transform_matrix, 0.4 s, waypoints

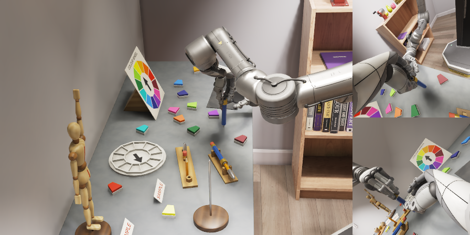R 625 -27 100, 30 95 5, 95 -31 9, 26, tips 15 30 134, 25 72 136, 6 72 136, -11 73 131. L 640 23 146, 3 1 -100, 48 88 3, 11, tips 16 -37 134, 26 -65 135, 7 -62 135, -11 -46 60. Base. Camera 400 1544 1025, 22 -82 -52, -97 -23 -5
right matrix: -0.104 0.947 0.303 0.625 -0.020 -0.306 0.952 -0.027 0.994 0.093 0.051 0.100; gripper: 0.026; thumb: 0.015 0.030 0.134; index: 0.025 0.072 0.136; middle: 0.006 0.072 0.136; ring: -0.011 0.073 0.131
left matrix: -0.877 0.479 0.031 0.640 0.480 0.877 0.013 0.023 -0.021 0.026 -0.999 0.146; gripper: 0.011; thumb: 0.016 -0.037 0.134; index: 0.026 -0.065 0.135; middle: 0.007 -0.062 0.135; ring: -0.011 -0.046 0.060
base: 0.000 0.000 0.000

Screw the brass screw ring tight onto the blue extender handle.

right matrix: -0.084 0.947 0.311 0.639 -0.028 -0.314 0.949 0.016 0.996 0.071 0.053 0.102; index: 0.025 0.072 0.135; middle: 0.006 0.071 0.136; ring: -0.011 0.072 0.131
left matrix: -0.877 0.479 0.031 0.640 0.479 0.877 0.013 0.023 -0.021 0.027 -0.999 0.146; gripper: 0.000; thumb: 0.012 -0.047 0.131; index: 0.025 -0.060 0.133; middle: 0.007 -0.057 0.133; ring: -0.011 -0.045 0.061
